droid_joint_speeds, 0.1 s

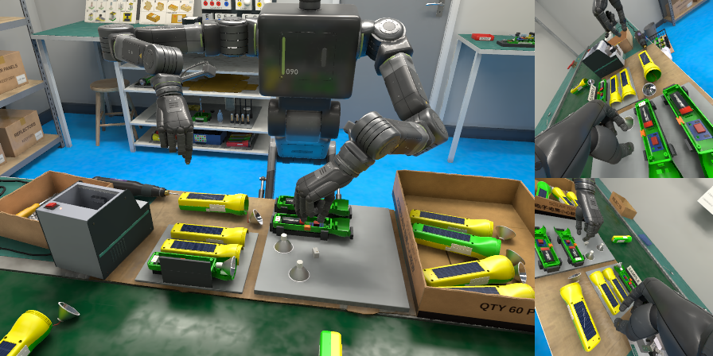R joints 94 74 -87 121 75 -57 26, 461 -267 914, 0 0 -100, 90 43 0, 5, tips 15 33 125, 16 61 126, 7 44 74, -10 40 66, -21 39 60. L joints 61 16 -43 75 70 -82 -41, 555 31 831, 0 0 -100, -18 98 0, 10, tips 13 -29 125, 17 -65 125, 6 -43 74, -10 -40 66, -22 -40 57. Torso joints 231. Camera 1252 2 1322, -86 -9 -50, -10 99 1

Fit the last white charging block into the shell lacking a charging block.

[0.00, 0.00, 0.00, 0.00, 0.00, 0.00, 0.00, 0.96, 0.000, 0.000, 0.000, 0.000, 0.000, 0.000, 0.000, 0.000, 0.000, 0.000, 0.000, 0.000, 0.000, 0.000, 0.000, 0.14, -0.15, -0.01, -0.68, -0.09, 0.21, -0.33, 0.89, 0.000, 0.000, 0.000, 0.000, 0.000, 0.000, 0.000, 0.000, 0.000, 0.000, 0.000, 0.000, -0.001, 0.001, 0.015, 0.000]
